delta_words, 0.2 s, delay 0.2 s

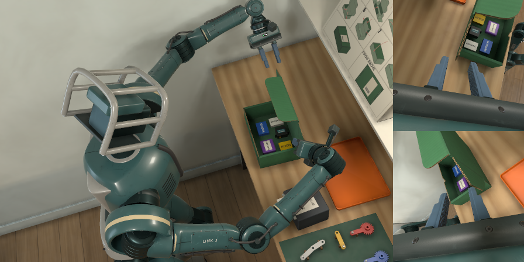R 123 1375 911, -30 60 74, 88 47 -2, 35. L 63 1389 1287, 24 79 -57, -94 4 -33, 35. Base. Camera 1591, -13 80 58, 99 16 0

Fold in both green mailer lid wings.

R right 10 down 2 away 4 tipnear 6 ccw 11 tipright 25 L right 9 up 11 cw 9 tipright 1
